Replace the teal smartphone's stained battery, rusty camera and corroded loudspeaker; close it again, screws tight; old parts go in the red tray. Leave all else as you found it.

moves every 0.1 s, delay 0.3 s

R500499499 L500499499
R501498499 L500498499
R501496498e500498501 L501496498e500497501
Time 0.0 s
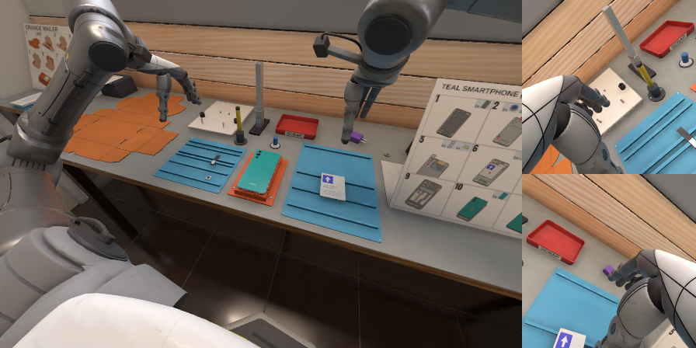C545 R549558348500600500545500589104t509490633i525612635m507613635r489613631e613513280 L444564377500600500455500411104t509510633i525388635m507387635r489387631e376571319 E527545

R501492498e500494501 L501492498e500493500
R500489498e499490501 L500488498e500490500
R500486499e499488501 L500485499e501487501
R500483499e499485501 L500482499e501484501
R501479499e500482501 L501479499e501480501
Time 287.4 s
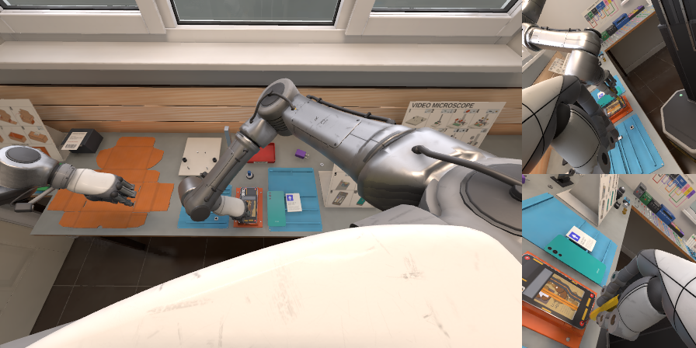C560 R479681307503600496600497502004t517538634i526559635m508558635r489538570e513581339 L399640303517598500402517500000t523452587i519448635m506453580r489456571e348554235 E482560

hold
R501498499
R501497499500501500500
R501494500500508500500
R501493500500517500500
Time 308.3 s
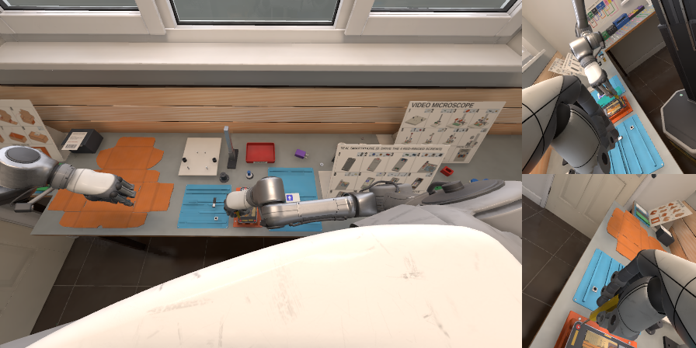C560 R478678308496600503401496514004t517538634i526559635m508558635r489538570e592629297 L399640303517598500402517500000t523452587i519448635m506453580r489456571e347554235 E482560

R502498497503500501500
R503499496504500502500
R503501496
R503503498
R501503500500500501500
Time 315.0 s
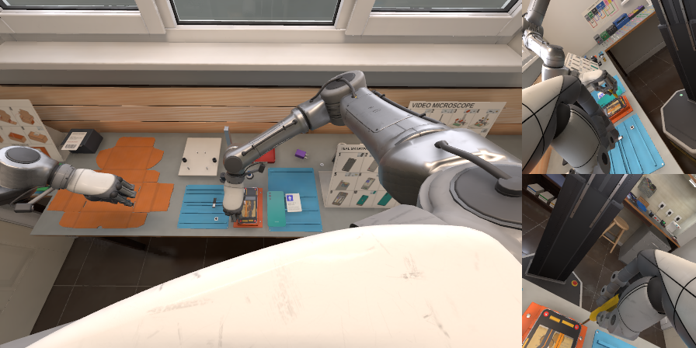C560 R479676307494600494470492405004t517538633i526559635m508558635r489538570e559581349 L399640302517598500402517500000t523452587i519448635m506453580r489456571e348554234 E482560

R501498494500541503500e565563450
R501499496501545502500e562581426
R502500498501550502500
R501499499502552502500
R500499499502552501500
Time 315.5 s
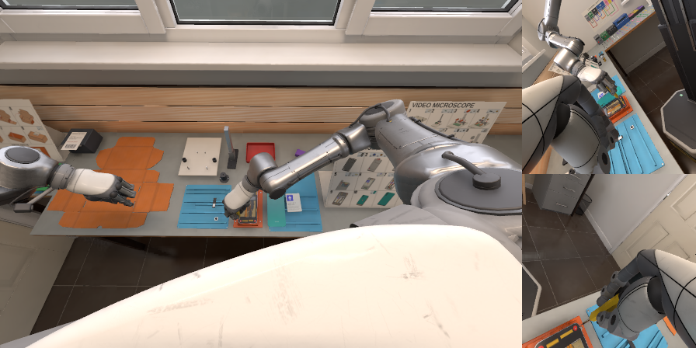C560 R479676307491600500411492456004t517538633i526559635m508558635r489538570e588602330 L399640302518598500402518499000t523452587i519448635m506453580r489456571e347554234 E482560

R500499500502550500500
R501500500502544500500
R501500500503532500500
R501499500503520500500
hold
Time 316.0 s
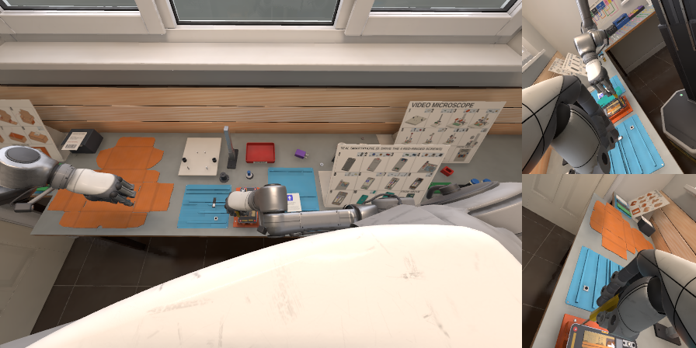C560 R479676308494600506409492540004t517538633i526559635m508558635r489538570e591635282 L399640303517598500402517500000t523452587i519448635m506453580r489456571e347554235 E482560

hold
hold
hold
hold
hold
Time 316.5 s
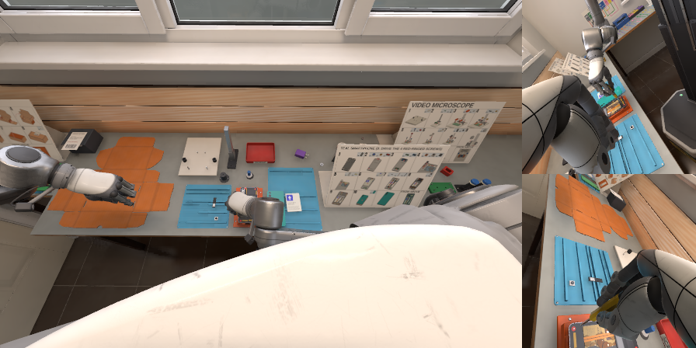C560 R479676308495599509417491556004t517538633i526559635m508558635r489538570e588639272 L399640303517598500402517499000t523452587i519448635m506453580r489456571e348554235 E482560

hold
R500499499
hold
hold
hold
hold
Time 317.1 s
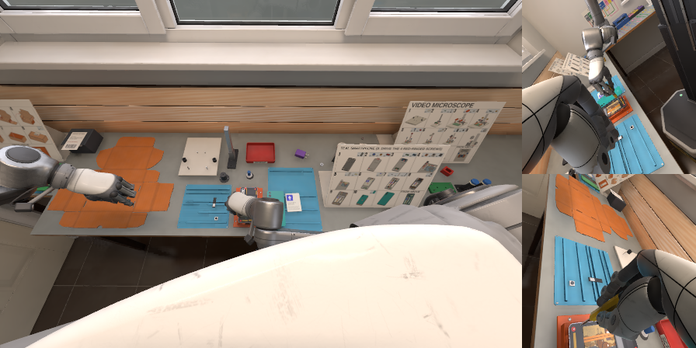C560 R479676308495599510417491555004t517538633i526559635m508558635r489538570e587639271 L399640303517598500402517499000t523452587i519448635m506453580r489456571e348554235 E482560

Re493505484
Re488508469
Re486508465
hold
R502500499
hold
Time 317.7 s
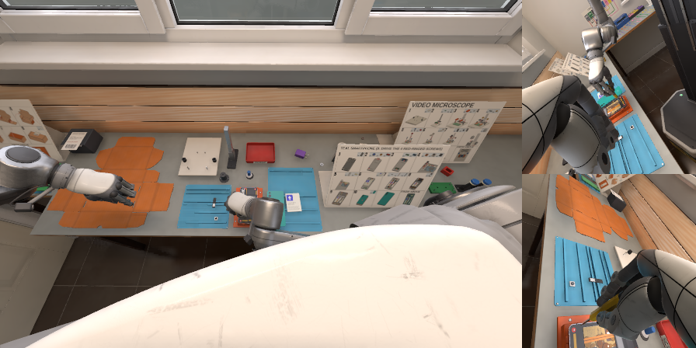C560 R479676308495599509417491555004t517538633i526559635m508558635r489538570e584642261 L399640303517598500402517500000t523452587i519448635m506453580r489456571e348554235 E482560

hold
hold
hold
Re492502490
Re489503483
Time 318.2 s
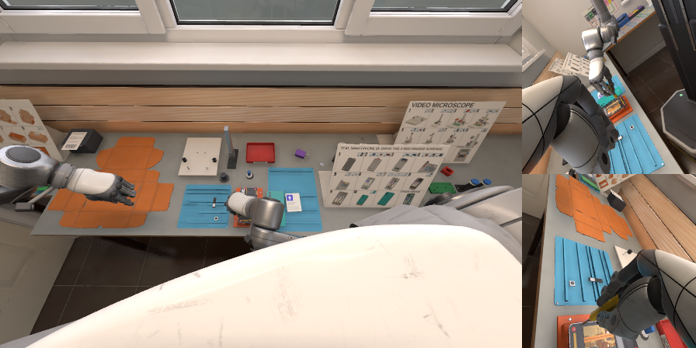C560 R479676308495599510417491555004t517538633i526559635m508558635r489538570e583642260 L399640303517598500402517500000t523452587i519448635m506453580r489456571e347554235 E482560

hold
hold
hold
R501499499500505500500
R501499499500510500500
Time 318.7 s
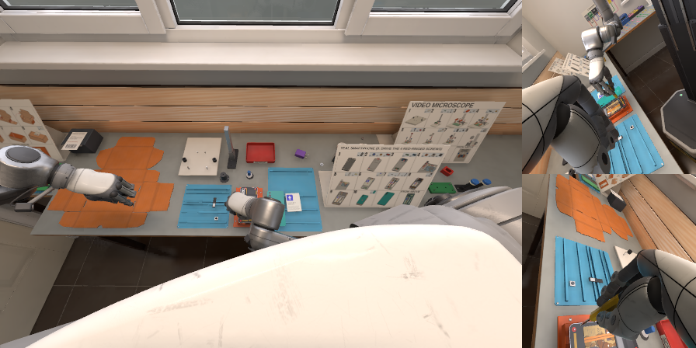C560 R479676308496599510417491555004t517538633i526559635m508558635r489538570e581643255 L399640303517598500402517500000t523452587i519448635m506453580r489456571e348554235 E482560

R501500499500517500500
R500501499500521500500e476503474
R501502499500520499500e482502487
R501502500500516500500e490501499
R501502501501510500500e497501506
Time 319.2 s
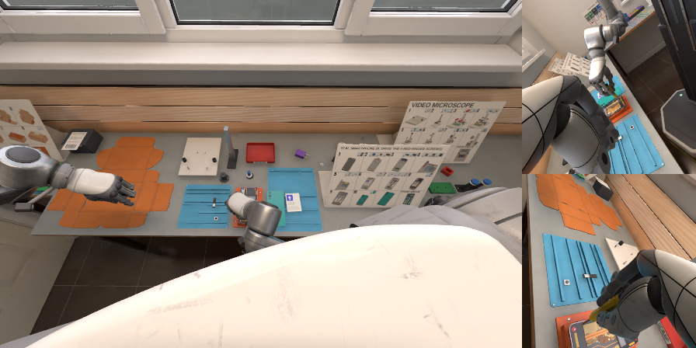C560 R479676308498600509431491572004t517538633i526559635m508558635r489538570e574644245 L399640303517598500402517500000t523452587i519448635m506453580r489456571e348554235 E482560

R501501500
Re502500507
hold
hold
hold
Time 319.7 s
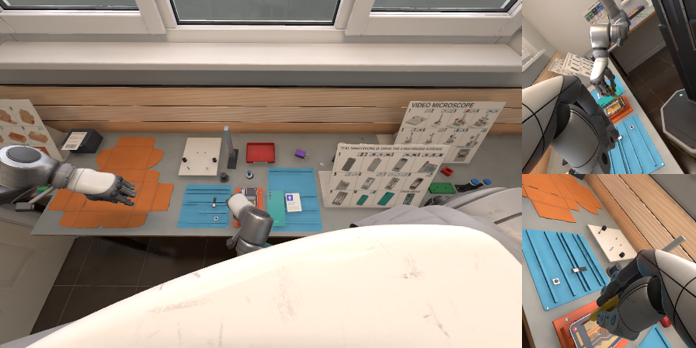C560 R479677308500599510443491582004t517538633i526559635m508558635r489538570e572644246 L399640303517598500402517500000t523452587i519448635m506453580r489456571e348554235 E482560

hold
hold
hold
R502500500
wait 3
R501499498499500500500e500501506
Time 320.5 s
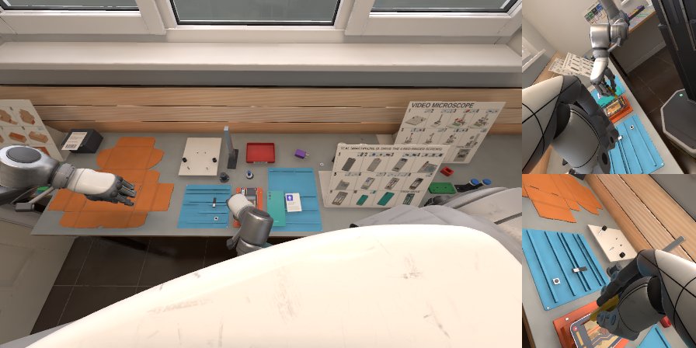C560 R479678308500599510443491582004t517538633i526559635m508558635r489538570e573644247 L399640303517598500402517500000t523452587i519448635m506453580r489456571e348554235 E482560

R500499496498500499500e501501510
R500501497e502501512
R501503498e503500511
R501504499e503500508
R501503500
R502502500
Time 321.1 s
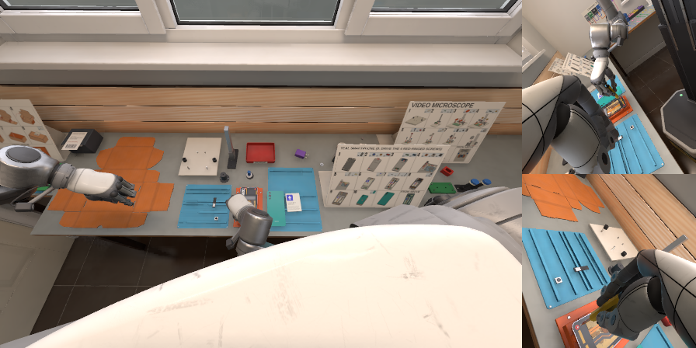C560 R479678307501600509443493582004t517538633i526559635m508558635r489538570e574644250 L399640303517598500402517500000t523452587i519448635m506453580r489456571e348554235 E482560

hold
hold
R501499499
hold
R501501499
